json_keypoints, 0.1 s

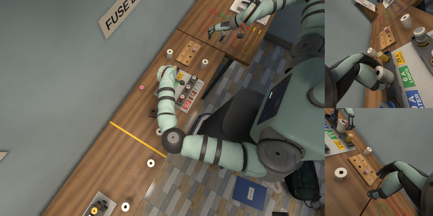R 425 -299 151, 0 0 -100, 99 16 0, 47, tips 12 10 105, 18 69 106, 3 69 106. L 544 1 76, 0 2 -100, -42 91 2, 46, tips 13 -10 105, 18 -68 105, 3 -69 106. Base. Camera 370 397 860, 14 -27 -95, -86 -51 2
{"right": {"points": [425.5, -299.0, 271.4, 392.5, -303.7, 151.4, 458.5, -293.4, 151.4], "thumb": [12.2, 9.8, 104.7], "index": [17.9, 69.0, 105.8], "middle": [3.1, 69.3, 105.6]}, "left": {"points": [544.1, -0.9, 195.9, 530.2, 30.9, 76.4, 557.5, -28.7, 75.4], "thumb": [13.1, -10.3, 104.6], "index": [18.0, -68.4, 105.4], "middle": [3.3, -68.5, 105.5]}, "base": [0.0, 0.0, 0.000]}

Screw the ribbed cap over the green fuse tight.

{"right": {"points": [425.8, -299.6, 271.1, 392.7, -304.4, 151.1, 458.9, -294.0, 151.1], "thumb": [12.2, 9.5, 104.7], "index": [17.9, 69.2, 105.8], "middle": [3.2, 69.3, 105.6]}, "left": {"points": [544.7, -0.7, 196.4, 517.9, 21.0, 76.7, 569.7, -20.9, 76.1], "thumb": [12.7, -9.9, 104.6], "index": [18.0, -68.9, 105.4], "middle": [3.3, -68.9, 105.5]}, "base": [0.0, -0.1, 0.000]}
